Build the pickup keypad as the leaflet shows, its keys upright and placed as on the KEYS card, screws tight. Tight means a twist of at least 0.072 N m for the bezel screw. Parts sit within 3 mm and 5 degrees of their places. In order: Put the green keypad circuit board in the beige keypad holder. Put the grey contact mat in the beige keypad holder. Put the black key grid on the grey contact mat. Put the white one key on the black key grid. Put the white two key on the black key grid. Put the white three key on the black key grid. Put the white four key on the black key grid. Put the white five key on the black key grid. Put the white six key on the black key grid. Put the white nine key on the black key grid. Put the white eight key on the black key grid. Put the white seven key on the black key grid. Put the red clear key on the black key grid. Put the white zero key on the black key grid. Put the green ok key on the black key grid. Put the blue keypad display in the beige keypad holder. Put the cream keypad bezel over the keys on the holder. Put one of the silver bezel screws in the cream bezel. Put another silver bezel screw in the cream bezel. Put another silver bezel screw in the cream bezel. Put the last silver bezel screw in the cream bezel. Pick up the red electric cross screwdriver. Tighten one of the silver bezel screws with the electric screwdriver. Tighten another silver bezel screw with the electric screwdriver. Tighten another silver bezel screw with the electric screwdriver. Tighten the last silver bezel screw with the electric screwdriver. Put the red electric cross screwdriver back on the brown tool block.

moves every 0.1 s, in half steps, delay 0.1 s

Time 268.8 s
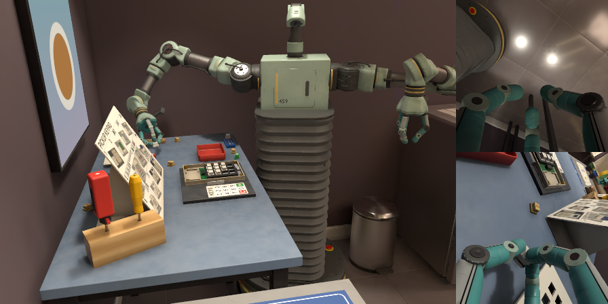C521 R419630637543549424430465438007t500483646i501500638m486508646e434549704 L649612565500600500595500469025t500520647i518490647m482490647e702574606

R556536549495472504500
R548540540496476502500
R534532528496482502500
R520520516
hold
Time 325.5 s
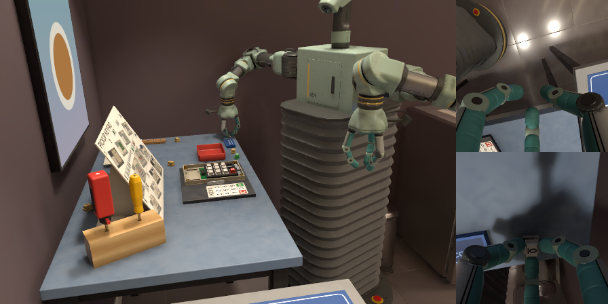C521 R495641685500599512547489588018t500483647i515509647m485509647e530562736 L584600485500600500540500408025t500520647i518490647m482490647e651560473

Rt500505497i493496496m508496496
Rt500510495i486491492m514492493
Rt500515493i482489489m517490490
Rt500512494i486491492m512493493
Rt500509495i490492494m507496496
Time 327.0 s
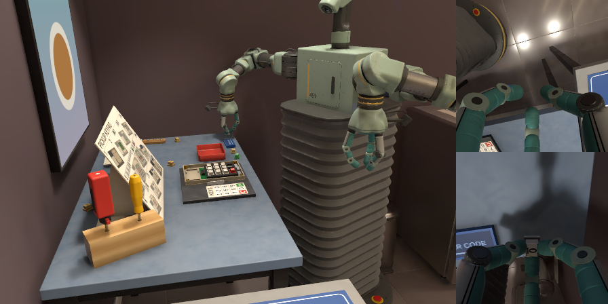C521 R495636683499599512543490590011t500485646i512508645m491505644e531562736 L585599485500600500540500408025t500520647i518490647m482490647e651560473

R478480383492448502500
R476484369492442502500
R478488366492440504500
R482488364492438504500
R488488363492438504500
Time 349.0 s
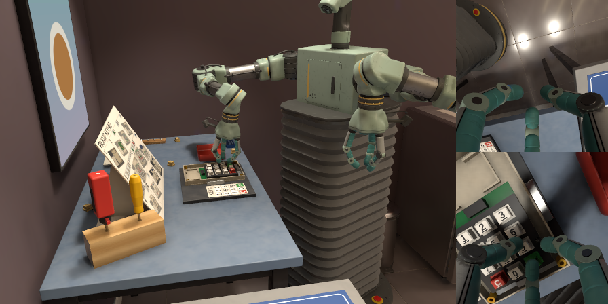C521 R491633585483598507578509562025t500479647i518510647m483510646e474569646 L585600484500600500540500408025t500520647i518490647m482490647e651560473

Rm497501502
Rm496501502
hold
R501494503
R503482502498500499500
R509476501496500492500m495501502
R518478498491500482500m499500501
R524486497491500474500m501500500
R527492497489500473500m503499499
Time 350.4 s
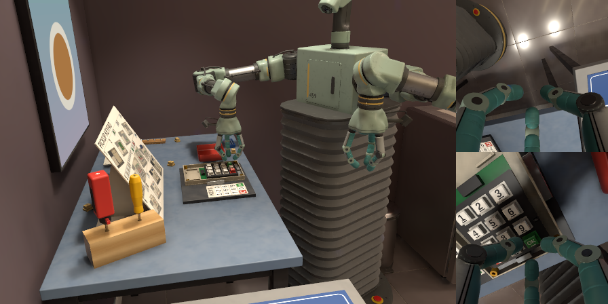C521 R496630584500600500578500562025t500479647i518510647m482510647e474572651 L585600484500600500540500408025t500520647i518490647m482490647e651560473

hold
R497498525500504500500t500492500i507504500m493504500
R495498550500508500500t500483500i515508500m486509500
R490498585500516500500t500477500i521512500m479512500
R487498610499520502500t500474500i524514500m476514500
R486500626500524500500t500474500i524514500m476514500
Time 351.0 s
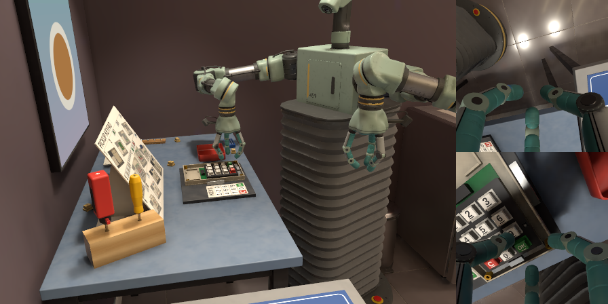C521 R495629590500600500581500559054t500464647i530517647m470517647e474572657 L585600484500600500540500408025t500520647i518490647m482490647e651560473

R486500633500524500500t500477500i521512500m479512500
R486500633500526500500
R486498633500526500500m493504499
R486498633500526500500
R486498633500526500500
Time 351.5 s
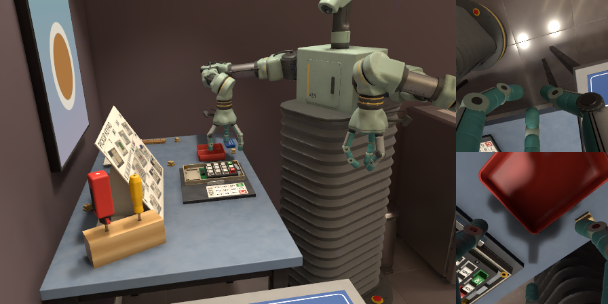C521 R492630617500600499590500544116t500433647i557533647m443533647e481571686 L585600485500600500540500408025t500520647i518490647m482490647e651560473

R486498633500526500500
R486498633501524498500
R484498632503524499500
R486498626503524499500
R488498609502522501500
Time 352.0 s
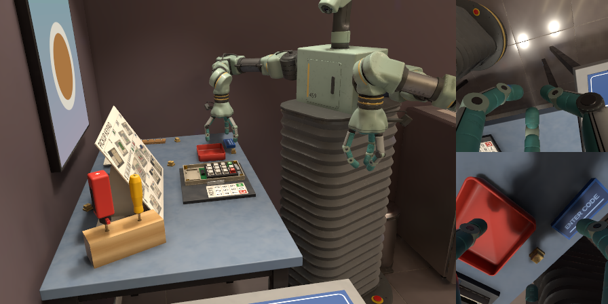C521 R489630644500600499596500527117t500433647i558533647m442533647e499565714 L585599485500600500540500408025t500520647i518490647m482490647e651560473

R491498584500516500500
R495498550
R499498523500504500500
hold
hold
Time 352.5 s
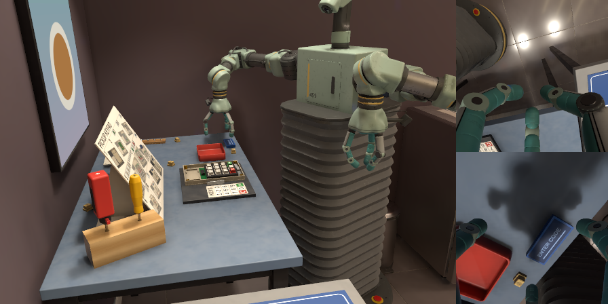C521 R488630660500600500599500516117t500433647i558533647m442533647e512560726 L585599485500600500540500408025t500520647i518490647m482490647e651560473

R502498501
hold
hold
hold
R503498499
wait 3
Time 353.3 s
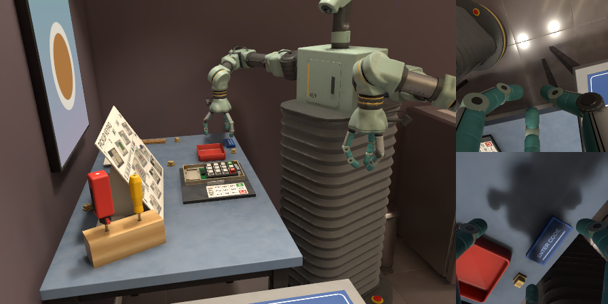C521 R488630660500600500599500516117t500433647i558533647m442533647e512560726 L584600485500600500540500408025t500520647i518490647m482490647e651560473

R503514499
R503530499
R503550499
R503560499
R503556499
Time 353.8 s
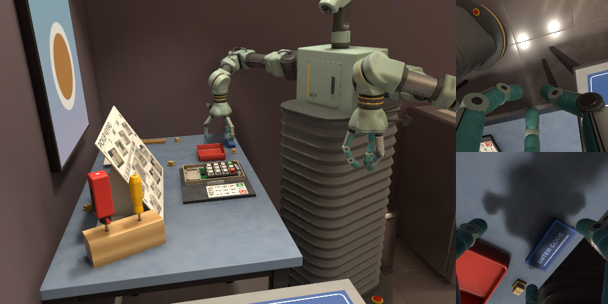C521 R488635660500600500599500516117t500433647i558533647m442533647e511560725 L585600485500600500540500408025t500520647i518490647m482490647e651560473

R502542501
R502524501
hold
hold
hold
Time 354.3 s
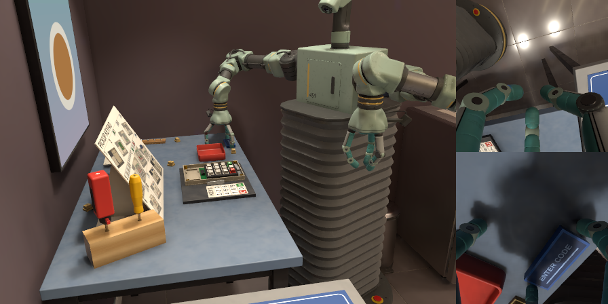C521 R488643660500600500599500516117t500433647i558533647m442533647e509562724 L584600485500600500540500408025t500520647i518490647m482490647e651560473

hold
Rt500509500i494497500m507496500
Rt500502500i499499500m503499501
Rt500505500i494497501m507496501
Ri497498500m504498500
Rt500507499m503498499
Rt500502499i502501499m499501499
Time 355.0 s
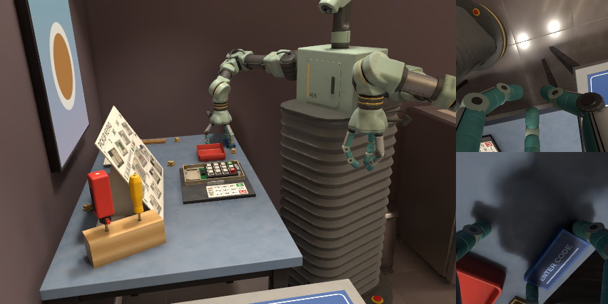C521 R488643660500600500599500516106t500439647i553530648m448530647e509562724 L584600485500600500540500408025t500520647i518490647m482490647e651560473

Rt500502500
Rt500501500
Rt500499500i498499500m503498500
Rt500503500i492496500m508495500
Rt500502500i495498500m504498500
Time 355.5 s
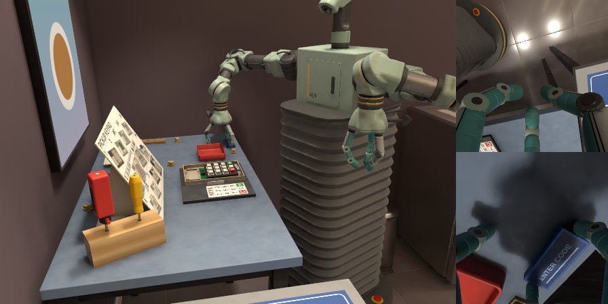C521 R488643660500600500599500516103t500442646i554531647m449530646e509562724 L584600485500600500540500408025t500520647i518490647m482490647e651560473

Rt500500501i498500500
Rt500502500i494498500m507497500
Rt500506500i489495500m512494500
Rt500508499i487494500m513493500
Rt500506500
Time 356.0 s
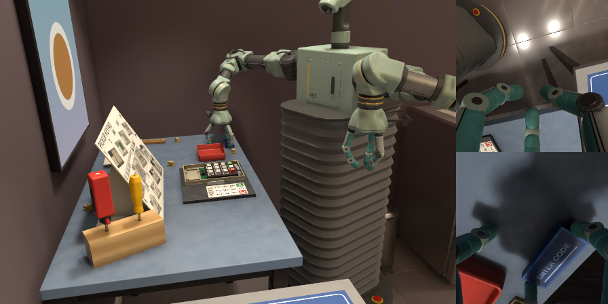C521 R488643660500600500599500516096t500447647i552528646m451526646e509562724 L584600485500600500540500408025t500520647i518490647m482490647e651560473

hold
Rt500494500i496502500m501504500
Rt500493500i495502500m501505500
Rm501505500
Ri494501500m503504500
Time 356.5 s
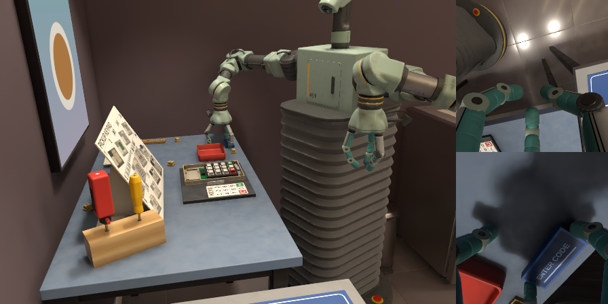C521 R488643660500600500599500516098t500445647i551528646m449528646e509562724 L584600485500600500540500408025t500520647i518490647m482490647e651560473

Rm504503500
Ri494500500m505501500
Ri494499500m506500500
R502486501i493499500
R502466501m507498501
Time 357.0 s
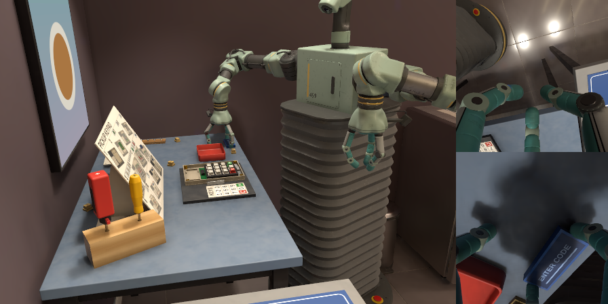C521 R488643660500600500599500516100t500444647i550529646m448531646e509562724 L584600485500600500540500408025t500520647i518490647m482490647e651560473

R494450491i493498501m508498501
R483446471m509497501
R465456445i492498500
R446470417i491498500m509497500
R432484397i491497500m509497500e409532406
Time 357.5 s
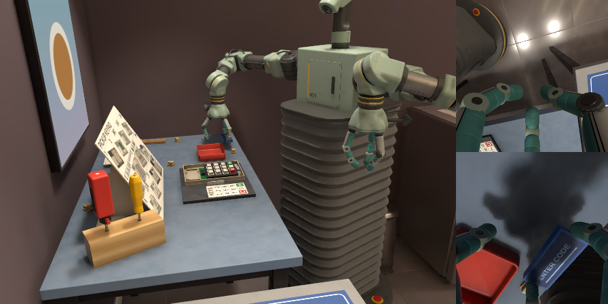C521 R484634655500600500599500516099t500444647i551529647m449530647e507562722 L585599485500600500540500408025t500520647i518490647m482490647e651560473

R426490386i491497500m510497500
R428492382i490497500
R432490380m511497500
R439490378i489498500
R444490374m512497500
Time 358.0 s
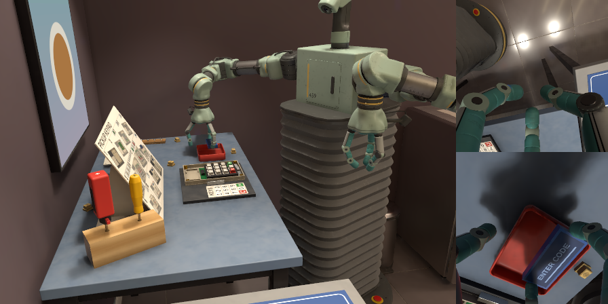C521 R469633631501600500599499516099t500444647i551528647m449528647e489568701 L584600485500600500540500408025t500520647i518490647m482490647e651560473

R452492369i488498500
R458492367
R467492365m513497500
R475492364i487498499m513497499
R482492364
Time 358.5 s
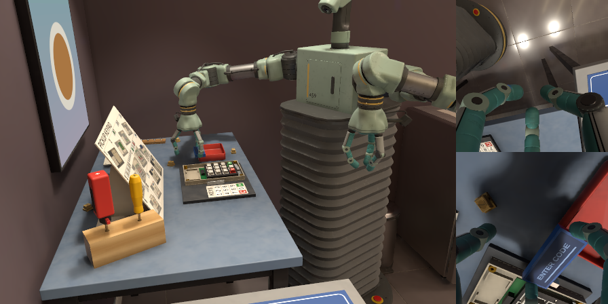C521 R458631604501600500599499516098t500444647i551528647m450528647e477571675 L584600484500600500540500408025t500520647i518490647m482490647e651560473

R486492362i486498499m514497499
R489492368
R490492377i485498500m514498500
R494502403
R497516437m515498500
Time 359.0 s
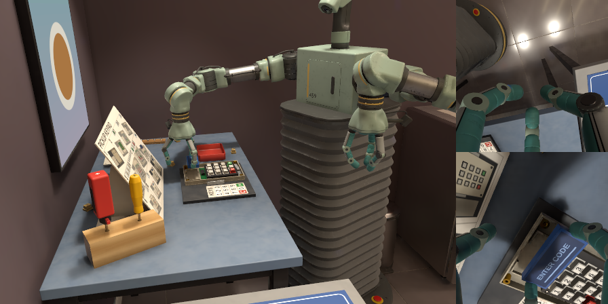C521 R455630576501600500599499516098t500444647i551528646m450527646e474570646 L585600484500600500540500408025t500520647i518490647m482490647e651560473

R499520470499502502500i484498500
hold
R500504500m516498500
Ri483498500
Rm517499499
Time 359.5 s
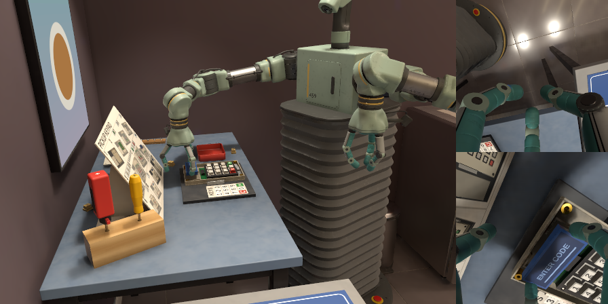C521 R454633570500600500599500515098t500444647i550528646m450528647e475572637 L585600485500600500540500408025t500520647i518490647m482490647e651560473

hold
Ri482498499m518498499
R502500504
R504506505500498500500m518498499
R504514505501496498500i481497499
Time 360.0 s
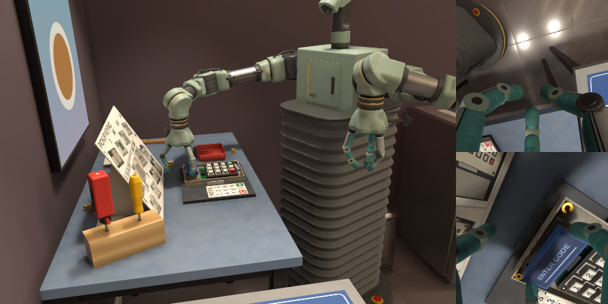C521 R454634569500600500599500515098t500444647i550529647m450528646e475572637 L585600484500600500540500408025t500520647i518490647m482490647e652560473

R504516505
R503514502m519498499
R501512503i480497499
R501510503
R501510503m520497499
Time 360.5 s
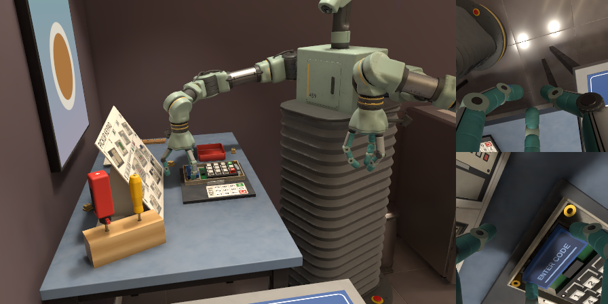C521 R455637570501600501599499517098t500444647i550529647m450529646e476574637 L585600484500600500540500408025t500520647i518490647m482490647e652560473

R502508504i479496498
hold
hold
Ri478496498m521497499
R501500503
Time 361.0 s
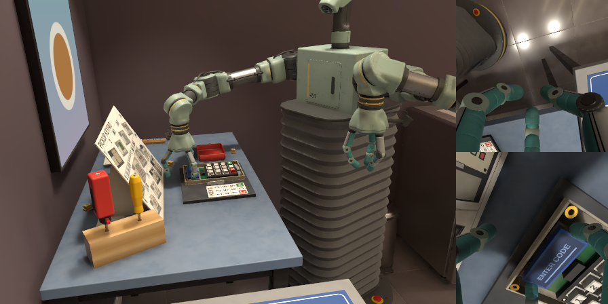C521 R455638570501600501599499517098t500444647i550529646m450528646e476575637 L585600484500600500540500408025t500520647i518490647m482490647e651560473

hold
Ri478495498m522497498
Rt500491500i485500501m514501501
Ri487501501m513502501
Ri488502501m512503501
Ri489501501m511503501
Ri490501501m510503501
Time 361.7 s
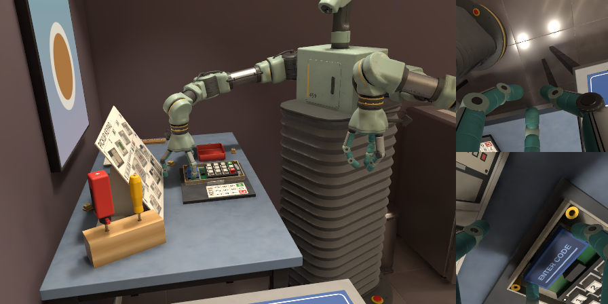C521 R454638570501600500599499517106t500436647i550531647m449530647e476575637 L585600484500600500540500408025t500520647i518490647m482490647e651560473

Ri491501501m509503501
Ri492501501m508503501
Ri493501500m507503500
Ri494501500m506503500
Ri495501500m505503500
Ri496501500m504503500
Ri497501500m503504500
Ri498501500m502504500
Ri499501500m501504500
Rm500503500
Ri500501500m499503500
Ri501501500
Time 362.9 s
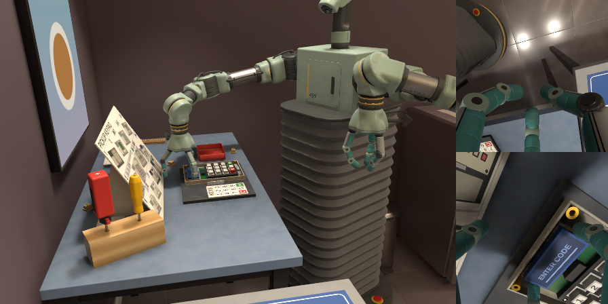C521 R454638570501600500599499517109t500435647i552532647m448533647e476575637 L585600484500600500540500408025t500520647i518490647m482490647e652560473

Ri502501500m499501500
R503492502i502501499m499500499
R501478503i502501499m498500499
R501460503i502500499m498500499
R501448503i502500500m498499500
R502452504m499498500
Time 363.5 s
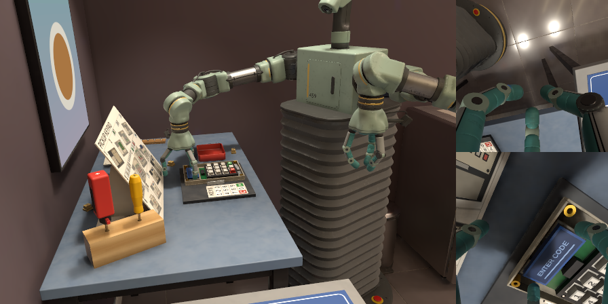C521 R455636570501600501599499517113t500435647i554533646m445534646e476573637 L585600484500600500540500408025t500520647i518490647m482490647e652560473

hold
R501486503
hold
hold
hold
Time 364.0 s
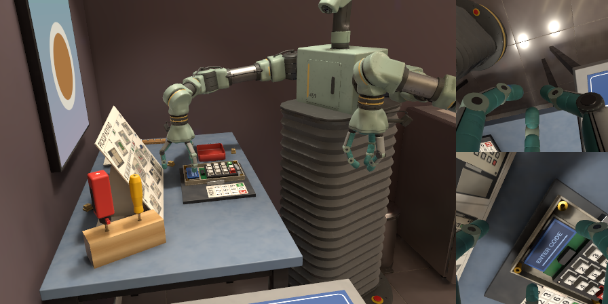C521 R455630570501600501599499517114t500435647i556533647m444533646e475570637 L585600484500600500540500408025t500520647i518490647m482490647e652560473

hold
hold
hold
R501498506
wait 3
R501496503
hold
R501494503
R501482503
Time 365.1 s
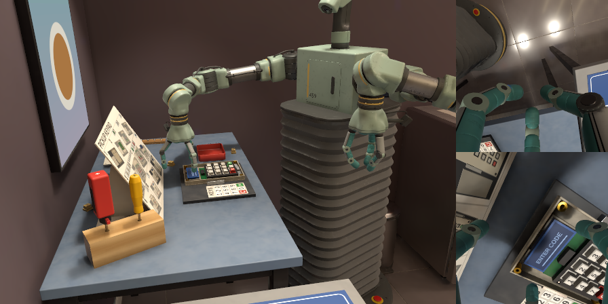C521 R455630570501600501599499517114t500435647i556533647m444533646e475570637 L585600484500600500540500408025t500520647i518490647m482490647e652560473

R501468503
R501458503
R502456504
R502468504
hold
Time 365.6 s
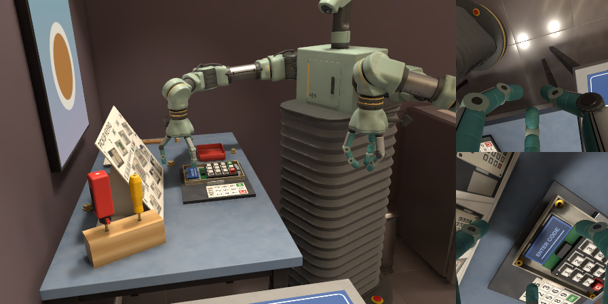C521 R455625570501600501599499517114t500435647i556533647m444533646e475566637 L585600484500600500540500408025t500520647i518490647m482490647e652560473

hold
hold
Rt500499500i501500500
Rt500492499i507503499m494503499
Rt500477494i520511495m480511495
Rt500465487i532518488m468518488
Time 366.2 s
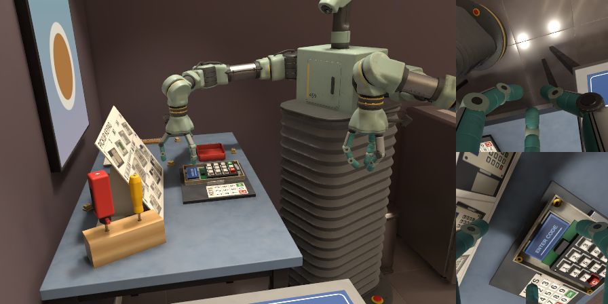C521 R455623570501600501599499517117t500433647i557534646m443533646e475565638 L585600484500600500540500408025t500520647i518490647m482490647e651560473

Rt500468484i532518483m468519483
Rt500478487i522512486m478513486
Rt500489492
Rt500492493
Rt500498497
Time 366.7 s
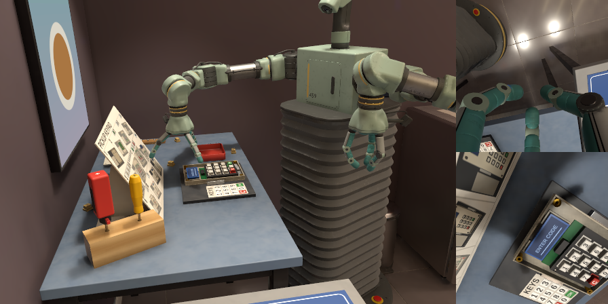C521 R455623570501600501599499517142t500393630i595554630m405555629e475565638 L585600484500600500540500408025t500520647i518490647m482490647e652560473

hold
R501494503t500504503i495498503m504497503
R501482503t500505504i495497504m505497504
R501468503
R501458503t500501500i499500500
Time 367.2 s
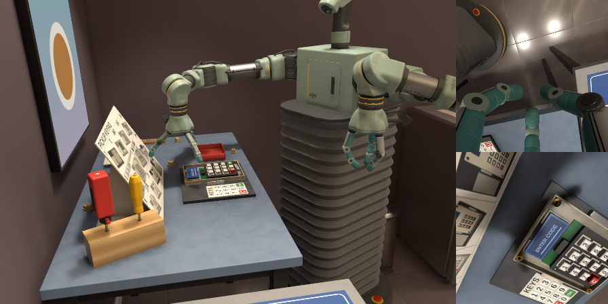C521 R455621570501600501599499517142t500395630i592553632m408553632e475564638 L585600484500600500540500408025t500520647i518490647m482490647e652560473

R502456504t500503502i496498503m505497503
R501466503t500501501i498499500m502499500
Rt500502502i499499501m501499501
Rt500499500i501501499m499501499
Rt500499500i501500499m499501499
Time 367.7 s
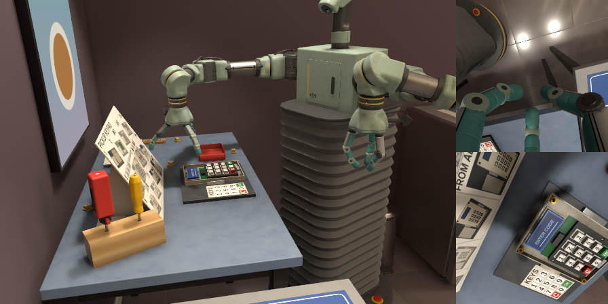C521 R455615570501600501599499517142t500397632i590552633m411551633e474560637 L585600484500600500540500408025t500520647i518490647m482490647e652560473

Rt500499500
Rt500501500
Rt500501500 B500498503
R502498504 B499491514
B498482530
B497472546
B497464559
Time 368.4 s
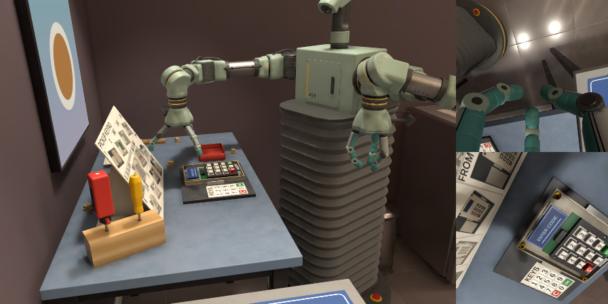C521 R455615566501600501598499521142t500397632i589551634m411551633e472560636 L589600486500600501544501410025t500520647i518490647m482490647e655560478

B497458568
B497456573
B497455574
B498457571
B498461564
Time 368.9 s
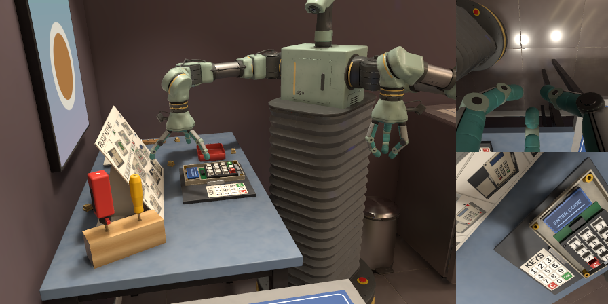C521 R458615551501600501590499543142t500397632i589551634m411551633e459560621 L607599505500600500564500423025t500520647i518490647m482490647e674560512

B497468553
B497476540
B499486524
hold
hold
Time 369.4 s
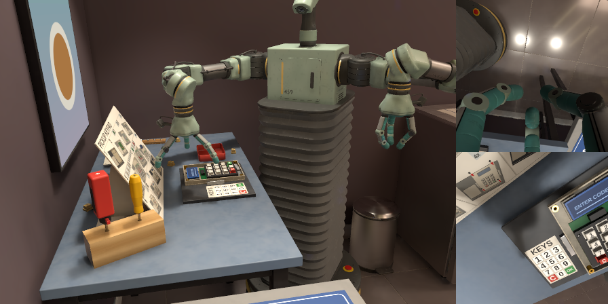C521 R463615540501600501581499558142t500397632i589551634m411551633e452560609 L617599520500600500576500435025t500520647i518490647m482490647e683560539

hold
hold
hold
hold
hold
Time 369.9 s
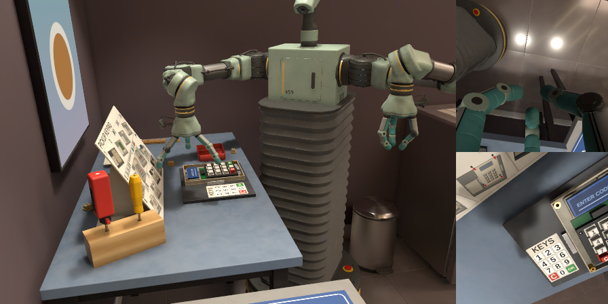C521 R464615539500600501581499558142t500397632i589551634m411551633e451560609 L618600519500600500576501435025t500520647i518490647m482490647e683560539

hold
hold
hold
hold
hold
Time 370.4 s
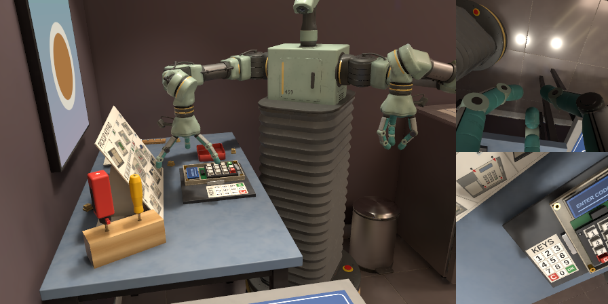C521 R463615539500600501581499558142t500397632i589551634m411551633e451560609 L618600519500600500576500435025t500520647i518490647m482490647e683560539

R498500528500504500500
R497504554500510500500
R494508590500516500500
R491510615500520500500
R486512633500524500500
